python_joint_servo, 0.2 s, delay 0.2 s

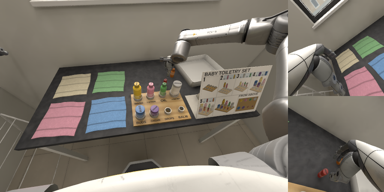R joints 89 62 -98 93 -118 52 -105, 690 -252 152, 0 1 -100, 99 -17 0, 45, tips 14 21 134, 25 81 136, 7 82 135, -11 43 71. L joints 20 86 18 128 85 -94 41, 498 455 427, 0 0 -100, -100 0 0, 104, tips 9 10 133, 25 -112 135, 7 -113 135, -11 -113 131. Torso joints 741. Base. Head -8 52. Camera 129 -9 632, 61 -9 -79, -14 -99 0
right.servo_j([1.548, 1.088, -1.713, 1.631, -2.060, 0.905, -1.828])
right.gripper.move(0.045)
right.move_thumb(0.014, 0.021, 0.134)
right.move_index(0.025, 0.081, 0.136)
right.move_middle(0.007, 0.082, 0.135)
right.move_ring(-0.011, 0.043, 0.071)
left.servo_j([0.342, 1.498, 0.321, 2.230, 1.480, -1.642, 0.723])
left.gripper.move(0.104)
left.move_thumb(0.009, 0.010, 0.133)
left.move_index(0.025, -0.112, 0.135)
left.move_middle(0.007, -0.113, 0.135)
left.move_ring(-0.011, -0.113, 0.131)
torso.move(0.741)
base.move(0.000, 0.000, 0.000)
head.move(-0.138, 0.908)

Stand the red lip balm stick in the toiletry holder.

right.servo_j([1.442, 1.021, -1.721, 1.589, -2.198, 0.855, -1.728])
right.gripper.move(0.046)
right.move_thumb(0.014, 0.019, 0.134)
right.move_ring(-0.011, 0.043, 0.072)
left.servo_j([0.341, 1.498, 0.323, 2.231, 1.481, -1.642, 0.723])
